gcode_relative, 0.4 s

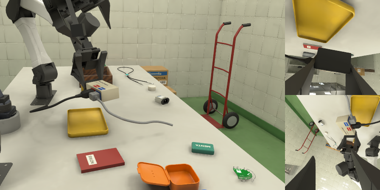R 289 -156 310, 32 70 -64, -87 -5 -49, 75. L 273 89 115, 34 -67 -66, 91 40 7, 60. Camera 316 -776 358, 14 94 -31, 99 -14 4

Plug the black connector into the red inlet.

T2 G91 G1 X-6.9 Y-1.9 Z-34.2 A1.7 B5.1 C-14.0 S49.5
